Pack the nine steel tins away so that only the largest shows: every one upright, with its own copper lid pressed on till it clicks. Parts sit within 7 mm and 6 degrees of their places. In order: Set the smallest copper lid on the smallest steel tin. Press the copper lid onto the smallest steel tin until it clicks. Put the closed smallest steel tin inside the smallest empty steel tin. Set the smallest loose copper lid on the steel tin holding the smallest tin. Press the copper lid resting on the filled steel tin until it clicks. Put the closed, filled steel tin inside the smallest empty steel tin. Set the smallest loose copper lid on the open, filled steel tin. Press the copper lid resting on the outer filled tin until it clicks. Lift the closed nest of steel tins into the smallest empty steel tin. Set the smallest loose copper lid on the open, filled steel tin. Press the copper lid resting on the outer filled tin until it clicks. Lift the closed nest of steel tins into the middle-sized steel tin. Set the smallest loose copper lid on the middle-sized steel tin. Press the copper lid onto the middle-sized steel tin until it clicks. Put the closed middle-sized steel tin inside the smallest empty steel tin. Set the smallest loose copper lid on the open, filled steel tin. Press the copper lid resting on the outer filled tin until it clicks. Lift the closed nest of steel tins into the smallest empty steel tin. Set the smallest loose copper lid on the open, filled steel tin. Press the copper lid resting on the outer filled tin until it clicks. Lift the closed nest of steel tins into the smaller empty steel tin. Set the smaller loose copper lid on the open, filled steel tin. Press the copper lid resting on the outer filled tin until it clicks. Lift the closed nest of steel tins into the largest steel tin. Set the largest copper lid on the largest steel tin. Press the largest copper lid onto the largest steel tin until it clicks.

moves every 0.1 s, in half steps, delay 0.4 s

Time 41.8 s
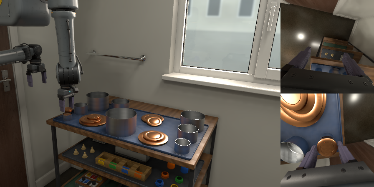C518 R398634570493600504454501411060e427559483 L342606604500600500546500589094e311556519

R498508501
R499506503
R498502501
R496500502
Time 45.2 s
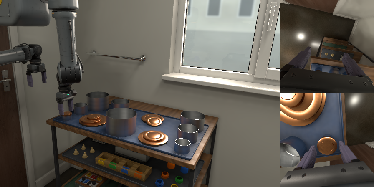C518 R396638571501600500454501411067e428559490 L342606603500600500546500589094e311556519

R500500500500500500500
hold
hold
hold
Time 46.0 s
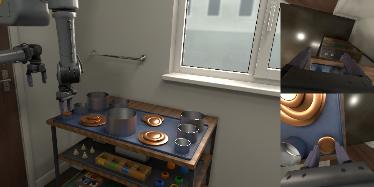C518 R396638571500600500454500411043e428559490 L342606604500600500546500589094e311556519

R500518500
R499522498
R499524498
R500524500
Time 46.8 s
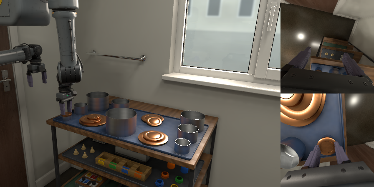C518 R395640571500600500454500411043e428559491 L342606603500600500546500589094e311556519

R500486500500500500526
R500488500
hold
hold
hold
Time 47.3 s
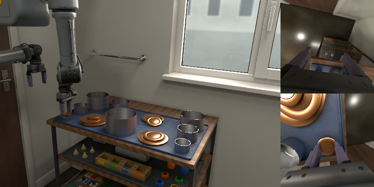C518 R395639571500600500454500411043e428559490 L342606603500600500546500589094e311556519

hold
hold
hold
R500508500
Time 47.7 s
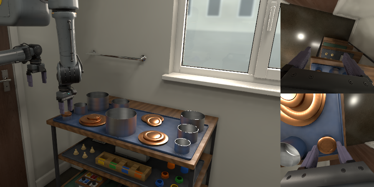C518 R395638571500600500454500411069e428559490 L342606604500600500546500589094e311556519

R502516499501500502486
R502512499
hold
hold
hold
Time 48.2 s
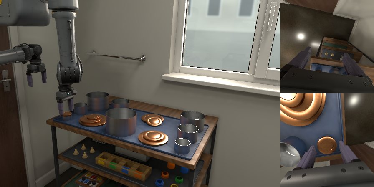C518 R395639571500600500454500411069e428559490 L342606604500600500546500589094e311556519

hold
R500498500
R500486500
R502470499
R510454493
R521440484
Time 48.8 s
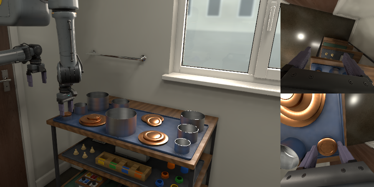C518 R396640571500600500454500411059e428559490 L342606604500600500546500589094e311556519

R530430475
R534428471
R537434472499500498500
R535442475
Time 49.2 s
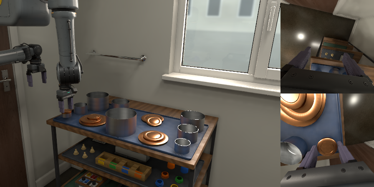C518 R397632570499600500454500411059e428559485 L342606604500600500546500589094e311556519

R525454483
R516470487
R508486494
hold
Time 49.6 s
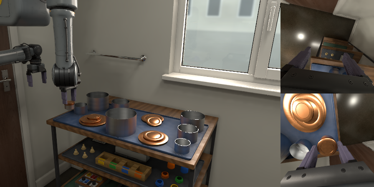C518 R406615563500600500454500411059e427559475 L342606603500600500546500589094e311556519

R500500500
hold
hold
B500496500
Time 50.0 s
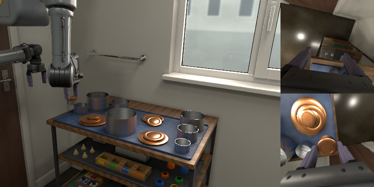C518 R408611561500600500454500411059e426558473 L342606603500600500546500589094e311556519

B501490500
B501483500
B500477499
B500470499
B501464500
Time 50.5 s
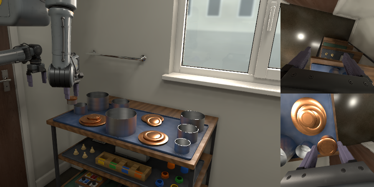C518 R409611561500600500454500411059e428558472 L342606603500600500546500589094e313556518

B501458500
B501453499
B501448499
B502444499
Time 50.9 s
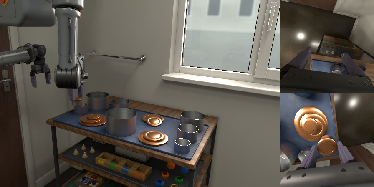C518 R419611555500600500454500411059e439558466 L353606598500600500546500589094e325556512

B502440499
B501437499
B501434499
B502432499
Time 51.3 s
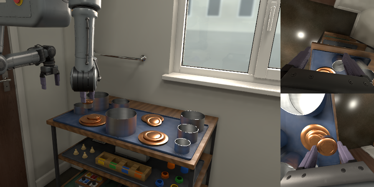C518 R439611546500600500454500411059e460558456 L373606589500600500546500589094e345556502

B502430499
B502430499
B501430499
B501430499
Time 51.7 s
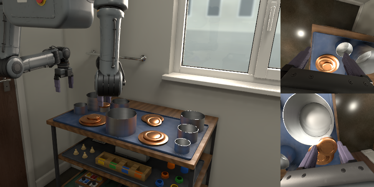C518 R465611533500600500453500412059e486558443 L399606576500600500546500589094e372556490

B502431499
B502433499
B501436499
B501439499
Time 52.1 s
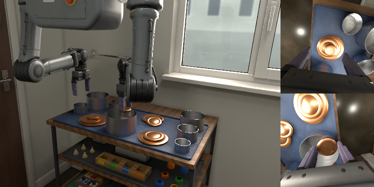C518 R494611519500600500453500412059e514558429 L428606562500600500546500589094e400556476

B501442499
B502446499
B502451499
B501457499
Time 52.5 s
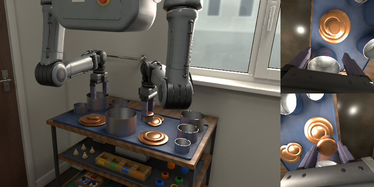C518 R521611505500600500453500412059e540558415 L455606549500600500547500588094e426556463

B500462499
B500468500
B501474500
B501481500
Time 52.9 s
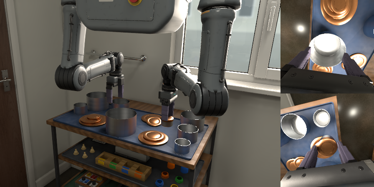C518 R542611495500600500452500412059e560558405 L477606539500600500547500588094e446556453

B500487499
hold
hold
hold
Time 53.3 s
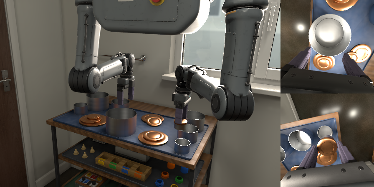C518 R555611488500600500452500412059e571558400 L489606532500600500547500588094e457556448

hold
hold
hold
hold
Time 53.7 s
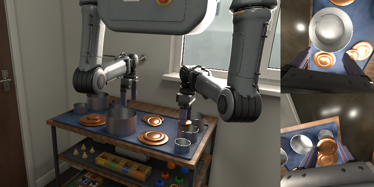C518 R555611488500600500452500412059e572558399 L490606532500600500547500588094e458556447

R501512502
R502528504
R504546507
R504560507
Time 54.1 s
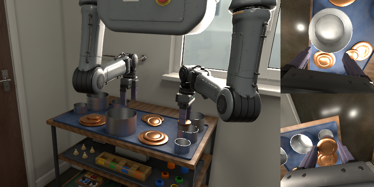C518 R556611488500600500452500412059e572558399 L490606532500600500547500588094e458556447

R502568504
R501568502
R500558500500500500500
R500546500
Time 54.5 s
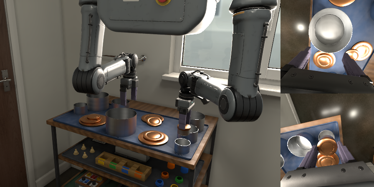C518 R556623489500600500452500412059e574559401 L490606532500600500547500588094e458556447

R500534500
R500524500500500500510
R500512500500500500509
R500502500
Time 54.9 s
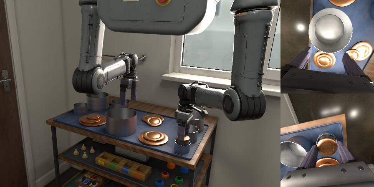C518 R556634489500600500452500412059e578559404 L490606532500600500547500588094e458556447

hold
hold
hold
R500498500500500500487 L500500500500500500491
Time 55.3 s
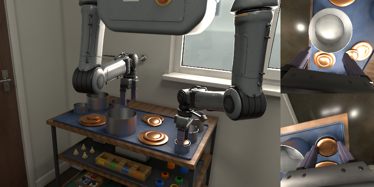C518 R556637489500600500452500412060e578559405 L490606532500600500547500588094e458556447

R500482500 L498500501
R505464497 L493502504
R527452490 L475510516
R552446479 L453520530
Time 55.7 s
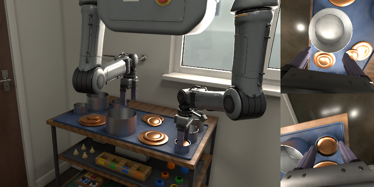C518 R556637489500600500452500412055e578559405 L490606532500600500547500588094e458556447

R571450471 L434528542
R579456466 L423532551
R582462467 L419532553
R582466467 L419532553501498502500
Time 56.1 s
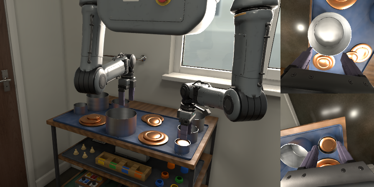C518 R562627487500600500452500412055e576558399 L485608535500600500547500588085e461557448

R584468466 L418532554
R584468466 L418532554
R584468466 L418532554
R584468466 L419532553
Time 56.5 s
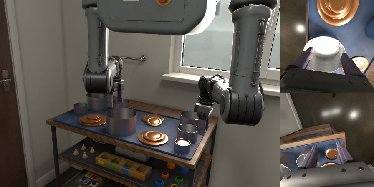C518 R583617478500600500452500412055e568557391 L465617548500600499547501588085e466558456

R579468469500500500500 L422532549
R572470473 L431534544
R551480481 L450534534502498499500
R531488490 L472530520
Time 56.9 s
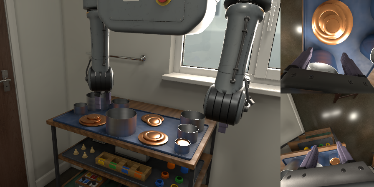C518 R599611471500600500452500412055e557556394 L449623558500600499546501589085e464559470

R515494494 L489518506
L496504500501500502500
hold
hold
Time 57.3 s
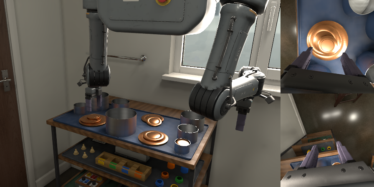C518 R611606467500600500452500412055e552556400 L438631566501600500546500589085e460558480

hold
hold
L502514499
L503530501
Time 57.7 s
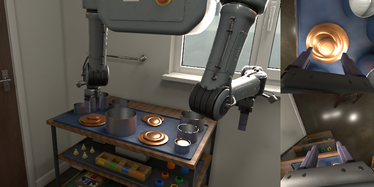C518 R612606466500600500452500412055e553556400 L437631566500600500546500589085e459558480

L500538500
L500538500
L500532500
L500524500
L500514500
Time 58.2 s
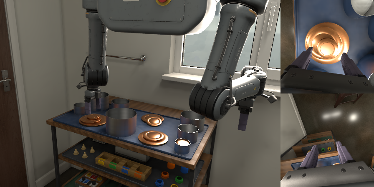C518 R612606466500600500452500412055e553556400 L437637566500600500546500589085e458558481

hold
hold
L500498500498500501487
Le506500503
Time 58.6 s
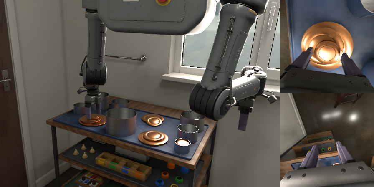C518 R612606466500600500452500412055e553556400 L437642566500600500546500589085e456558483

hold
hold
hold
hold
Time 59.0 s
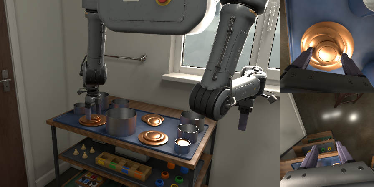C518 R612606466500600500452500412055e553556400 L437642566499600499546501589085e457558483

L500498500
L500480500502500499494
L502458499
L510434493
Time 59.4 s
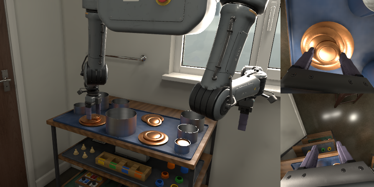C518 R612606466500600500452500412055e553556400 L437642566500600499546501589076e457558483

L520416487
L542420473
L562436459
L580460450
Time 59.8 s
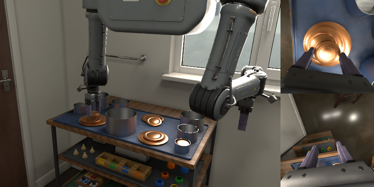C518 R612606466500600500452500412055e553556400 L438633565500600501546500589076e459558479

L588480443
L591492441
R500500500 L591498441
L591500441
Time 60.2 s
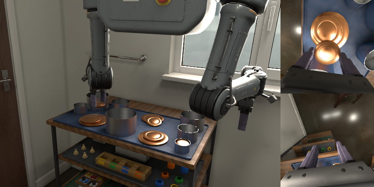C518 R612606466500600500452500412055e553556400 L451619557500600501546500589076e465559468

L591502441
L589502442
L589500442
L590500444
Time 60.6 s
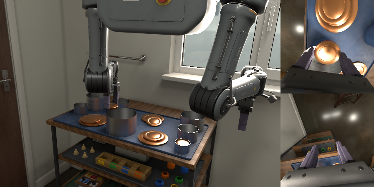C518 R612606467500600500452500412055e553556400 L471618544499600500546500589076e464558454

L590500444
L589500442
L589500442
L589500442
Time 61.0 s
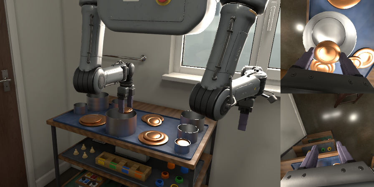C518 R612606466500600500452500412055e553556400 L491618531499600500546500589076e456556448

L589500442
L589500442
L590500444
L590500444
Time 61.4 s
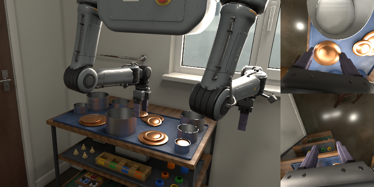C518 R612606467500600500452500412055e553556400 L514618516500600501546500589076e449556453

L590500444
L591506441
L588514443
L580530450
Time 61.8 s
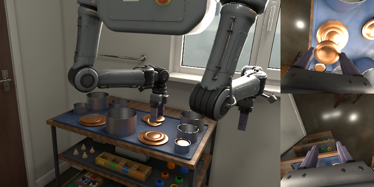C518 R612606467500600500452500412055e553556400 L531618505499600501546500589076e452558463

L567546459
L540550474
L517542489
L504524498
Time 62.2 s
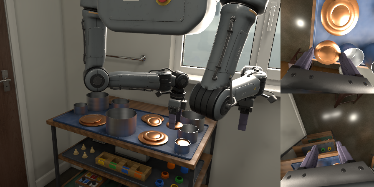C518 R612606467500600500452500412055e553556400 L553623492499600500546500589076e464559469

L500508500
hold
hold
hold
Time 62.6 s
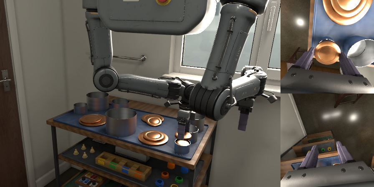C518 R612606467500600500452500412055e553556400 L557631489500600500546500589076e470559469

hold
L497502499497500495500e497500479
L496504500494500489500e491500466
L496510500492500486500
L496516505491500484500
L498516501492500486500
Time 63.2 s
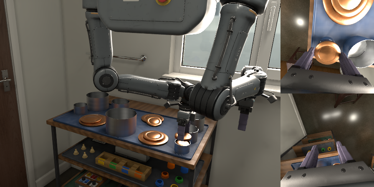C518 R612606467500600500452500412055e553556400 L556631489500600500546500589076e469559467

L499514498496500488500
L500512500
L498510501499500498500
L502506499
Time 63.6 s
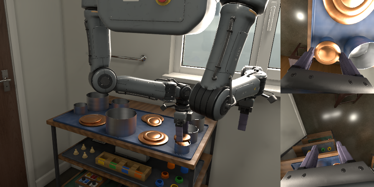C518 R612606466500600500452500412055e553556400 L555634489512599493546501589076e468558458

L504502498
L505500497
L505500497
L505500497501500502500
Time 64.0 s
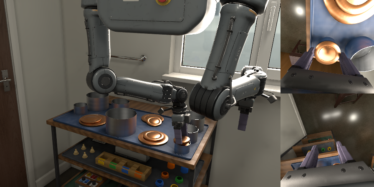C518 R612606467500600500452500412055e553556400 L555636489515599492546500589076e468558456

L504500498502500504500
L504502498503502505500
L504504498505500509500
L504504498506500511500
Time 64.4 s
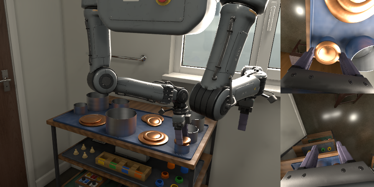C518 R612606466500600500452500412055e553556400 L556636489515599492546500589076e469558457

L504504500506500511500
L504504498504500512500
L502504499505500509500
L502504499503500505500
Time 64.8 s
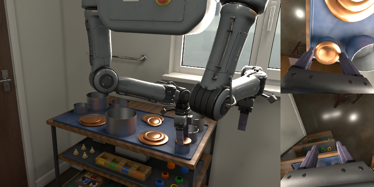C518 R612606467500600500452500412055e553556400 L557637488509599495546500589076e470559462

L500504500502500504500
hold
hold
hold
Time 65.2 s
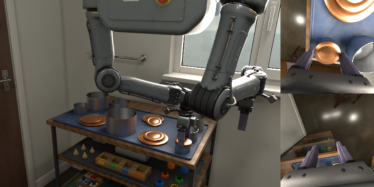C518 R612606467500600500452500412055e553556400 L557638488501600499546500589076e472559467

L500500500500500500510
L500500500500500500507
hold
hold
hold
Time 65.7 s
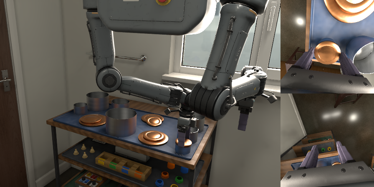C518 R612606466500600500452500412055e553556400 L557638488501600500546500589076e473559467

hold
L500496500
L500486500
L500484500501500502476
hold
